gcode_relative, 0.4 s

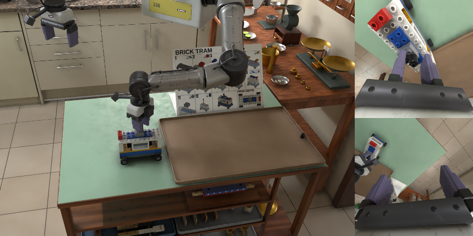R 593 -140 437, 0 0 -100, 0 -100 0, 94. L 548 142 148, 0 0 -100, -100 8 0, 31. Base. Camera 1385 711 958, -71 -36 -61, -47 88 4

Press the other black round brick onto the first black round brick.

T2 G91 G1 X-24.2 Y31.3 Z36.4 A-0.1 B-0.1 C2.9 S31.3
